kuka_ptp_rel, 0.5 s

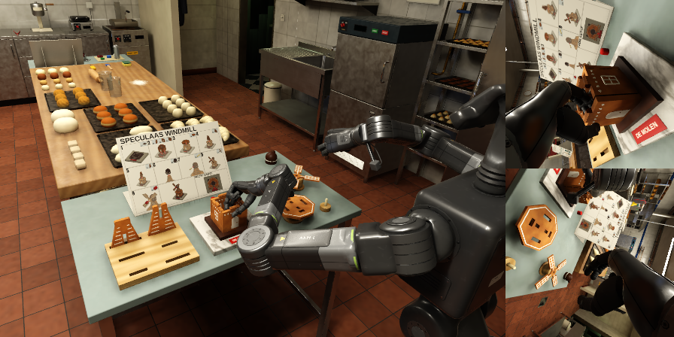R joints 88 20 -70 114 39 -98 -1, 498 -40 298, 63 -51 -58, 52 84 -17, 38, tips 15 20 124, 24 73 125, 7 73 125, -10 40 66, -21 39 60. L joints 62 37 -64 93 12 -95 30, 579 313 113, 2 66 -75, -100 -2 -5, 23, tips 15 -28 124, 23 -66 126, 7 -66 126, -10 -41 63, -22 -40 55. Torso joints 333. Base. Camera -274 781 812, 74 -47 -48, -52 -85 4

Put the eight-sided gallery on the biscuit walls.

R: GRIP(37.4)
L: PTP_REL {A1 3.88, A2 -1.35, A3 2.66, A4 0.59, A5 2.97, A6 -3.77, A7 -2.93}
L: GRIP(22.7)
L: SET_ring({ring_x 0.0, ring_y 0.7, ring_z 1.0})
L: SET_little({little_x 0.6, little_y 0.3, little_z 3.3})
